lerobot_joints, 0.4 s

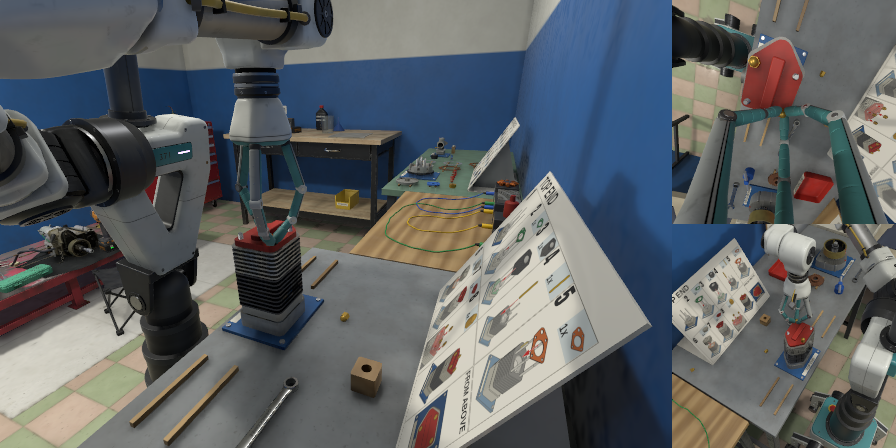R joints 120 35 -85 123 -64 95 -78, 327 -46 184, 0 0 -100, 98 -22 0, 2, tips 0 -10 199, 6 3 198, -5 4 198. Torso joints 260. Camera 611 -451 392, -37 86 -36, 92 39 -2
{"j1.pos": 120.4, "j2.pos": 34.6, "j3.pos": -85.1, "j4.pos": 122.6, "j5.pos": -63.7, "j6.pos": 94.9, "j7.pos": -77.6, "grip.pos": 1, "thumb_x.pos": 0.0, "thumb_y.pos": -9.5, "thumb_z.pos": 199.2, "index_x.pos": 6.3, "index_y.pos": 2.7, "index_z.pos": 198.0, "middle_x.pos": -5.3, "middle_y.pos": 3.7, "middle_z.pos": 198.3, "t1.pos": 259.5}

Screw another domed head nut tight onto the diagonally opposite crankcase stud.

{"j1.pos": 127.1, "j2.pos": 36.3, "j3.pos": -92.5, "j4.pos": 123.4, "j5.pos": -61.4, "j6.pos": 89.6, "j7.pos": -32.1, "grip.pos": 0, "thumb_x.pos": 0.0, "thumb_y.pos": -6.3, "thumb_z.pos": 198.5, "index_x.pos": 5.7, "index_y.pos": 2.9, "index_z.pos": 198.1, "middle_x.pos": -5.2, "middle_y.pos": 2.5, "middle_z.pos": 198.2, "t1.pos": 259.8}
